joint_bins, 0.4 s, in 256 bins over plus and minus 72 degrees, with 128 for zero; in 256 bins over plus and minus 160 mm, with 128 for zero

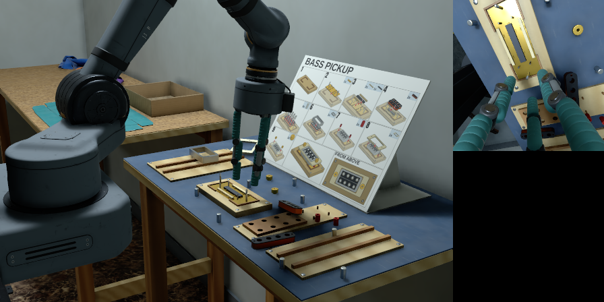R joints -51 50 28 106 -16 62 52, 479 127 76, -12 0 -99, 92 37 -11, 39. Torso joints 731. Base. Camera -104 -839 493, 46 83 -31, 88 -48 -1

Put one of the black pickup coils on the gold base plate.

141 136 116 149 132 109 65 78 128 128 128 128
